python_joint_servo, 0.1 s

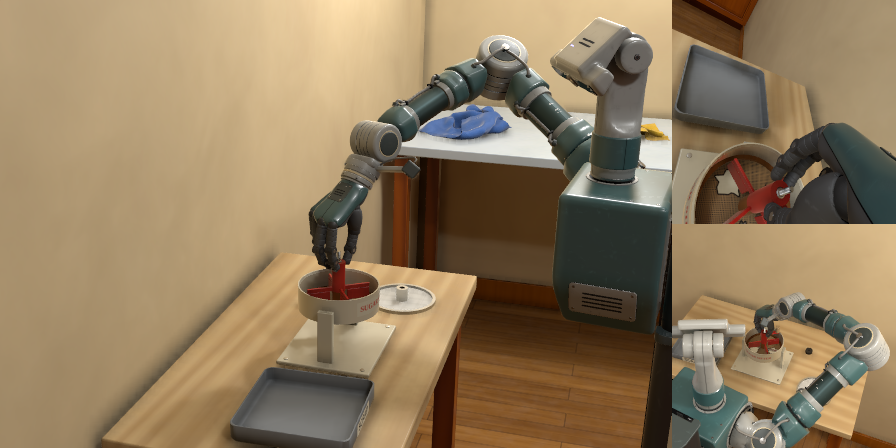R joints 125 26 -121 104 123 -34 -8, 493 74 171, 1 0 -100, 34 94 1, 20, tips 15 29 125, 24 64 125, 6 64 126, -10 40 66, -21 39 59. Torso joints 571. Base. Camera -152 1510 826, 39 -85 -35, -91 -41 0
arm.servo_j([2.177, 0.451, -2.106, 1.822, 2.146, -0.589, -0.146])
arm.gripper.move(0.020)
arm.move_thumb(0.015, 0.029, 0.125)
arm.move_index(0.024, 0.064, 0.125)
arm.move_middle(0.006, 0.064, 0.126)
arm.move_ring(-0.010, 0.040, 0.066)
arm.move_little(-0.021, 0.039, 0.059)
torso.move(0.571)
base.move(0.000, 0.000, 0.000)

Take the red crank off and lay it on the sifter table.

arm.servo_j([2.177, 0.451, -2.106, 1.821, 2.146, -0.589, -0.146])
arm.gripper.move(0.002)
arm.move_thumb(0.016, 0.044, 0.120)
arm.move_index(0.023, 0.058, 0.123)
arm.move_middle(0.006, 0.058, 0.123)
arm.move_ring(-0.010, 0.040, 0.063)
arm.move_little(-0.021, 0.039, 0.056)
